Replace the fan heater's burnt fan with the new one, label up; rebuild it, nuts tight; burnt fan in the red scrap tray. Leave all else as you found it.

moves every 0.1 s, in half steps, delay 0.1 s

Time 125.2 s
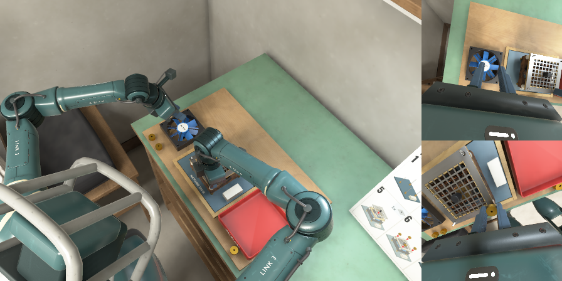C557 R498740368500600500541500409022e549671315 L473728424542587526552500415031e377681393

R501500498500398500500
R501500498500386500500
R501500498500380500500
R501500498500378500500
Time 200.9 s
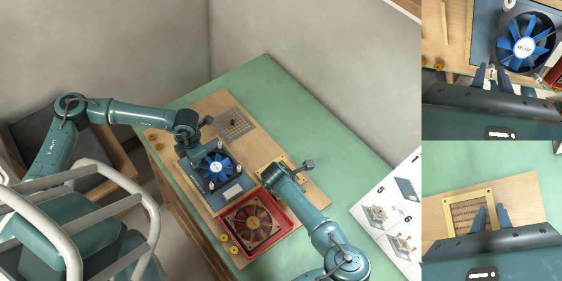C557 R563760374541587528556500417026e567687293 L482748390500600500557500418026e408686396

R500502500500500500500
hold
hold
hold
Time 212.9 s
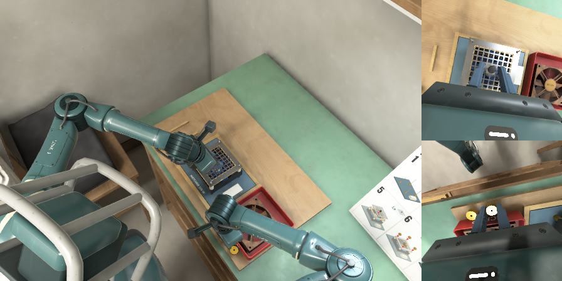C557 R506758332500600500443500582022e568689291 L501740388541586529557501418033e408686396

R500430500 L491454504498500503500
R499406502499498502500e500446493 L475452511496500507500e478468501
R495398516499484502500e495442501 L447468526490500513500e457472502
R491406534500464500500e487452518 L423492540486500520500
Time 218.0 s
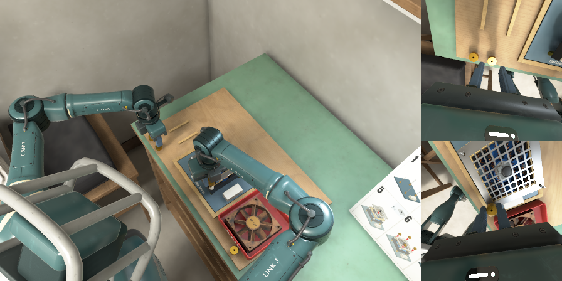C557 R498739368500600500600500504022e550677315 L451749412500600500556500417033e379687394

R503502499499622497500
R503502499499622497500
R502502501498622499500e496482500
R502502501500622500500
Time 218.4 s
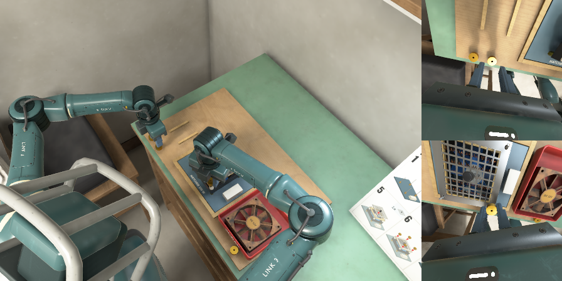C557 R498740368500600500573500432022e550674315 L451749412500600500556500417033e379687394

R502502501501622498500
R502502501499620497500
R502502501498606499500
R502502501500584500510
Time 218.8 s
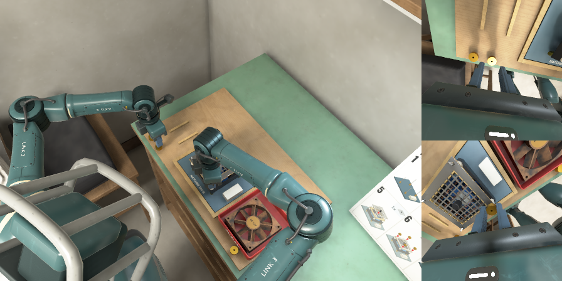C557 R498740368500600500486500401022e549671315 L451749412500600500556500417033e379687394

R502502501500548500507
R500500500500518500500
hold
R498500499500494500500
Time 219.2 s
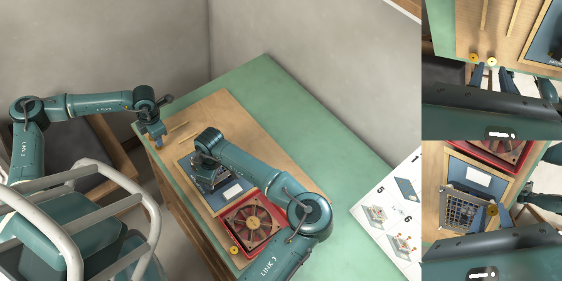C557 R498740368500600500464500407029e549671315 L452749412500600500556500417033e379687394

R500500500500466500500
R500500500500434500500
R500500500500404500500
R500500500500386500500
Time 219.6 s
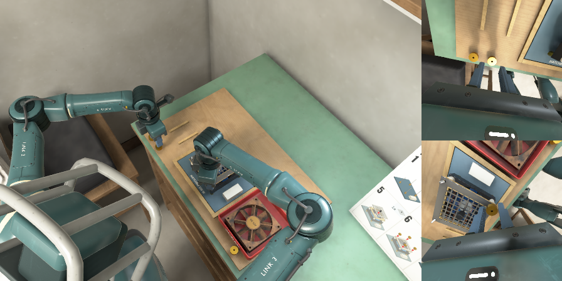C557 R498740368500600500508500400029e549673315 L452749412500600500556500417033e379687394

R500500500500380500500
R502500501500380500500
R500502500500380500500
R500500500500378500500e503508499
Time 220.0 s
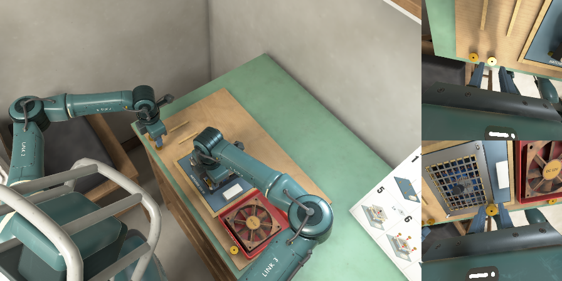C557 R498740368500600500582500443029e550676315 L452749412500600500556500417033e379687394

R500500500500378500500
R500500500499380502500
R500502500499378502500
R500500500500378500500e500502500
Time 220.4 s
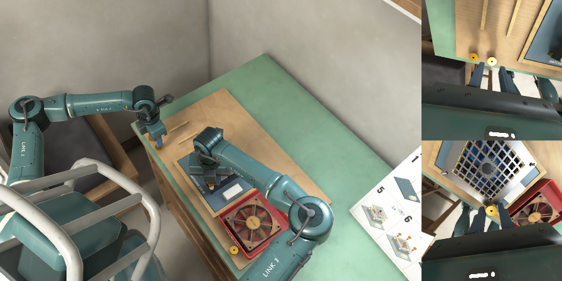C557 R498740368500600500598500518029e550678315 L452749412500600500556500417033e379687394

R500500500500380500500
R500500500500380500500
R500500500499378502500
R500500500499378502500
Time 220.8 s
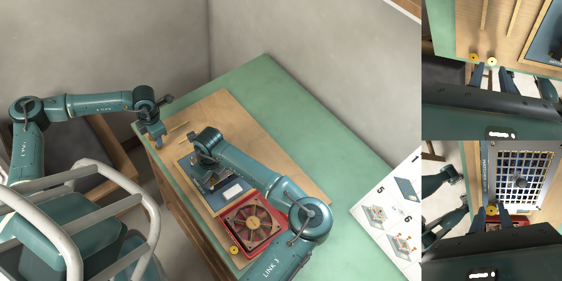C557 R498740368501600500547500588029e550679315 L452749412500600500556500417033e379687394

R500500500502378501500
R501500498502380501500
R501500498499380502500
R500500500500378500500e500500500
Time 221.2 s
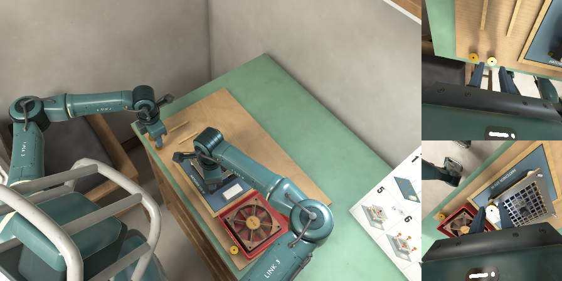C557 R498740368500600500450500587029e551681315 L452749412500600500556500417033e379687394

R499500502500378500500
R500500500500378500500
R500502500500378500500
R500500500500382500500
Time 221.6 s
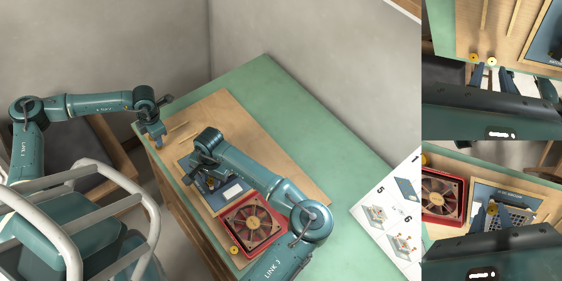C557 R498740368500600500401500515029e551682315 L452749412500600500556500417033e379687394

R500500500500396500500
R500500500500416500489
R500500500500450500500
hold
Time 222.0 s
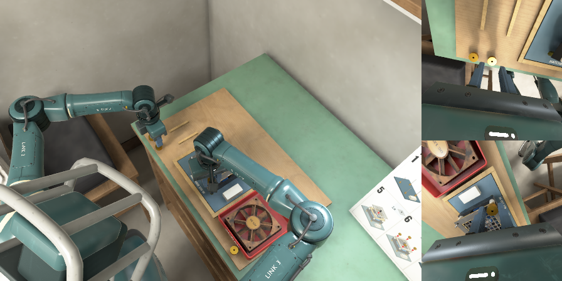C557 R498740368500600500410500457023e551683315 L451749412500600500556500417033e379687394

hold
hold
hold
R502500501500534500500
R502500501500570500500
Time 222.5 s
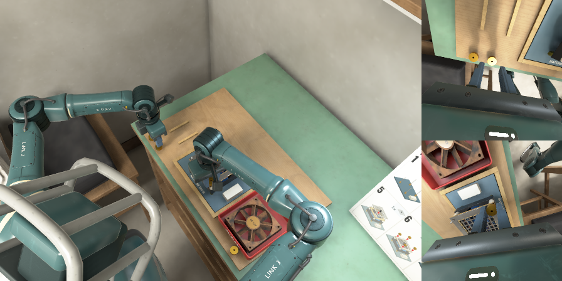C557 R498740368500600500407500463022e551683315 L451749412500600500556500417033e379687394

R502500501500598500500e501492498
R502500501500614500500
R502500501498620499500
R502500501498622499500
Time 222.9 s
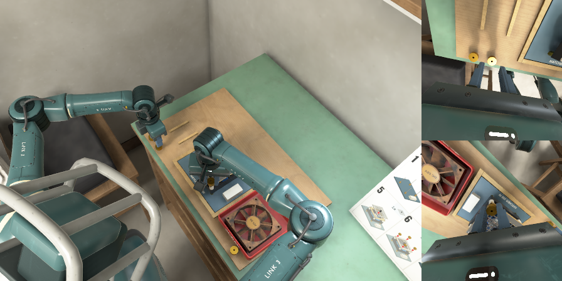C557 R498740368500600500404500529022e551682315 L451749412500600500556500417033e379687394

R503500499500624500500
R503500499501624498500e502488497
R503500499499622497500
R503500499499622497500
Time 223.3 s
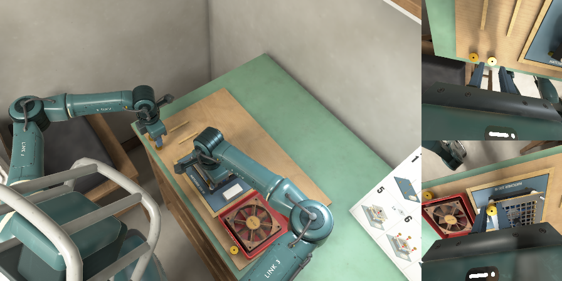C557 R498740368500600500473500596022e551680315 L451749412500600500556500417033e379687394

R503500499499624497500
R503500499498624499500
R503500499498622499500
R503500499498622499500e498484499
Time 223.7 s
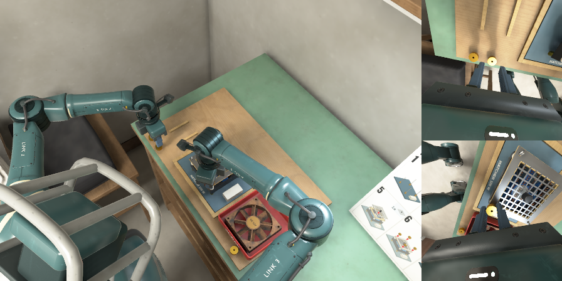C557 R498740368500600500559500581022e551679315 L451749412500600500556500417033e379687394

R503500499499624497500
R503500499499624497500
R503498499498622499500
R503498499500622500500
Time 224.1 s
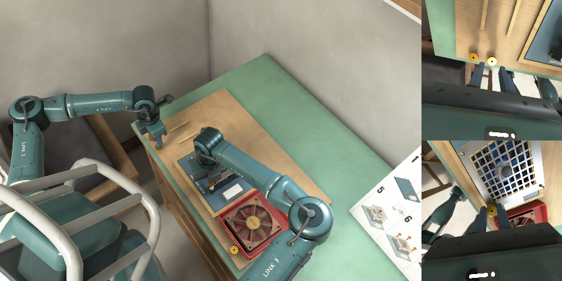C557 R498740368500600500599500515022e550677315 L452749412500600500556500417033e379687394

R503498499499622497500
R503498499499622497500
R501498498500622500500
R501498498500622500500
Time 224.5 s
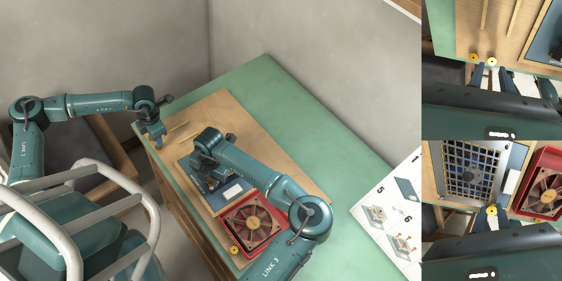C557 R498740368500600500573500432022e550675315 L452749412500600500556500417033e379687394

R500498500498622499500e495484501
R500498500498620499500
R500498500499604497500
R500498500499584497510
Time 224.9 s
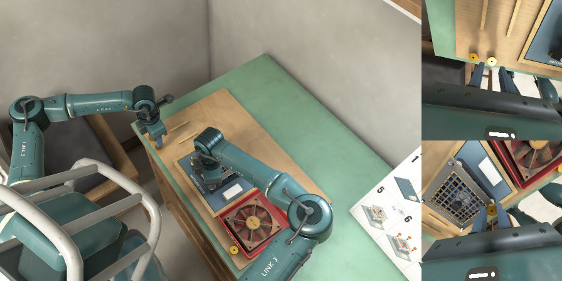C557 R498740368500600500494500400022e549672315 L452749412500600500556500417033e379687394

R500498500500550500507
R500500500
hold
R500502500500494500500
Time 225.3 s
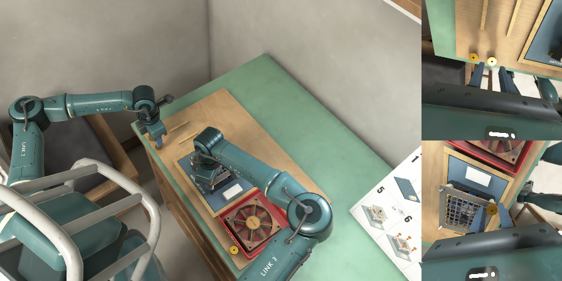C557 R498740368500600500465500406029e549671315 L452749412500600500556500417033e379687394

R500500500500466500500
R500500500500434500500
R500500500500406500500
R500500500500388500500
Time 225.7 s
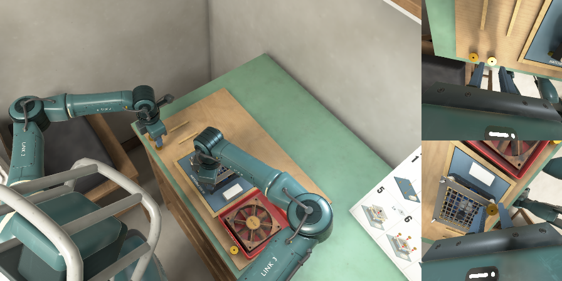C557 R498740368500600500497500400029e549673315 L452749412500600500556500417033e379687394

R500500500500380500500e503508499
R500500500500378500500
R500500500500378500500
R501500498500380500500
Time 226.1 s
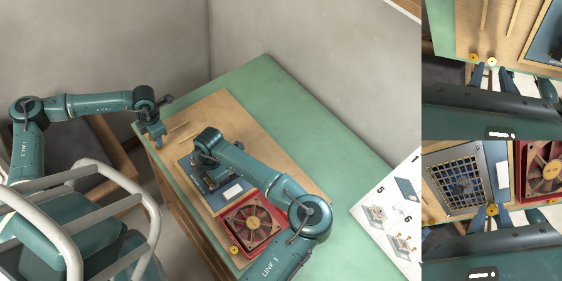C557 R498740368500600500576500435029e550675315 L452749412500600500556500417033e379687394

R501500498500380500500
R500500500499378502500
R500500500499378502500e499504502
R502500501500378500500
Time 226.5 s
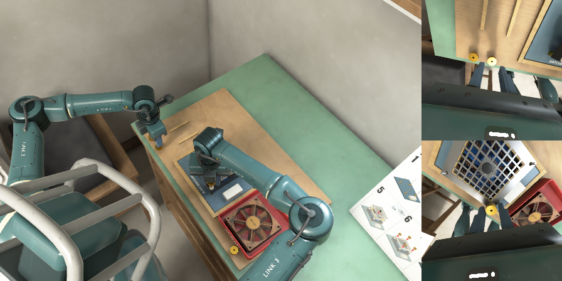C557 R498740368500600500598500518029e550677315 L452749412500600500556500417033e379687394

R500500500502378501500
R500500500499380502500
R500500500499380502500
R500500500500378500500
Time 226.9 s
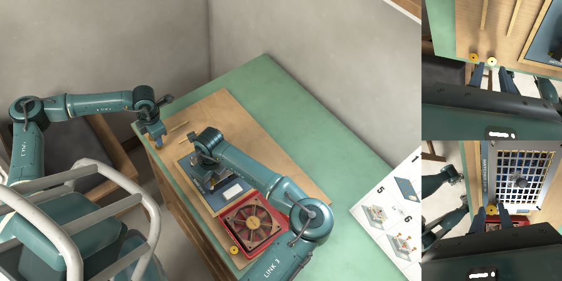C557 R498740368500600500547500588029e551679315 L452749412500600500556500417033e379687394

R500500500502378501500
R500500500502378501500e500500500
R500502500500380500500
R500500500500380500500
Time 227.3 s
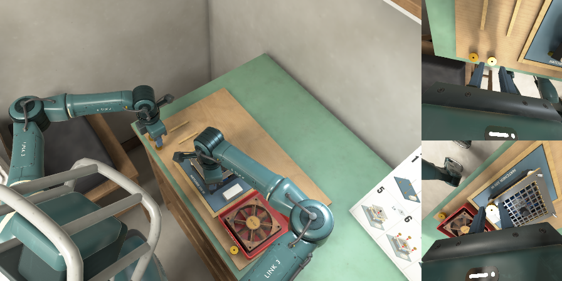C557 R498740368500600500450500587029e551680315 L452749412500600500556500417033e379687394

R500500500499378502500
R500500500499378502500
R500500500500378500500
R500500500500382500500
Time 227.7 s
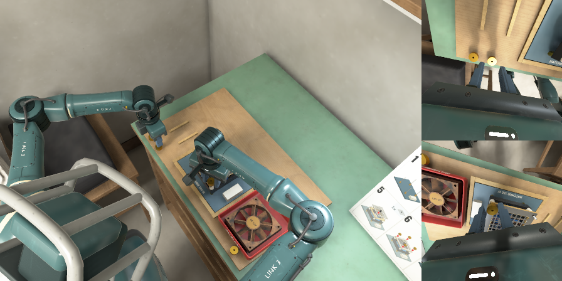C557 R498740368500600500401500515029e551682315 L452749412500600500556500417033e379687394

R500500500500394500500
R500500500500416500489
R500500500500452500500
R500500500500482500500
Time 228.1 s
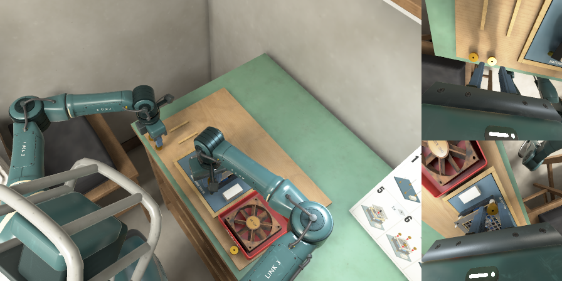C557 R498740368500600500410500457023e551683315 L451749412500600500556500417033e379687394

hold
hold
hold
R503500499500536500500e501490498
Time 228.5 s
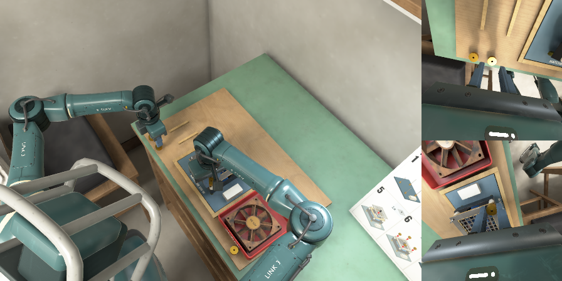C557 R498740368500600500410500457022e551683315 L451749412500600500556500417033e379687394

R503500499500572500500
R502500501501598498500
R502500501499612497500
R502500501499620497500
